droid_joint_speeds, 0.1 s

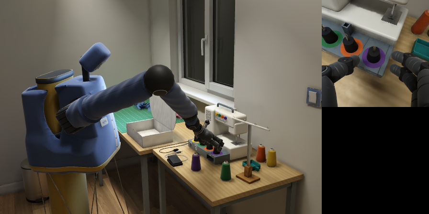R joints 118 22 -128 120 -18 -16 -148, 733 144 121, 38 60 -71, 85 -53 0, 63, tips 0 -44 176, 15 42 178, -15 42 178. Torso joints 545. Camera 834 -1647 858, -21 94 -27, 98 21 -4

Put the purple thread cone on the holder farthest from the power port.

[0.15, 0.05, 0.15, 0.43, -0.57, -0.61, 0.92, 0.58, 0.000, 0.000, 0.000, 0.000, 0.000, 0.000, 0.000, 0.000, 0.000, -0.001]
